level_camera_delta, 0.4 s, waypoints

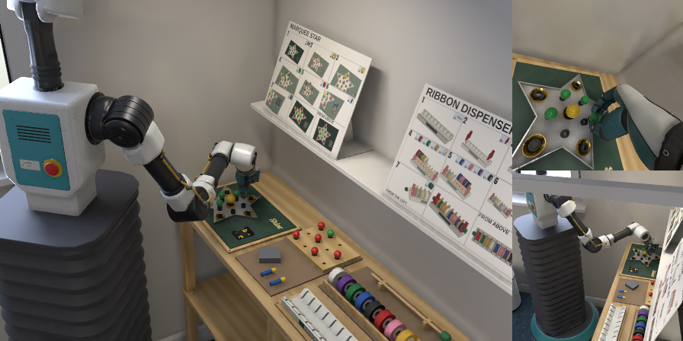R -29 1084 1773, 0 100 0, 10 0 99, 16, tips 14 31 124, 23 62 125, 6 62 125, -10 43 57, -22 41 52. Base. Camera 1160, 1 49 87, 100 -1 0

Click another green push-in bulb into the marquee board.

R501506499500500500485t500505499i500498499m500497499r500499500l500500500 B500500500
